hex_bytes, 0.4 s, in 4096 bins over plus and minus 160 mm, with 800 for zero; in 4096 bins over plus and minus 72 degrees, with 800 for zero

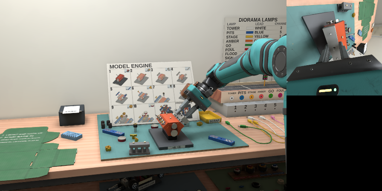R 156 361 1094, -69 71 -13, -70 -70 -13, 30. Camera 473, 0 24 97, 100 1 0

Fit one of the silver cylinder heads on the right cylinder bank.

8047FE84F800800800D11
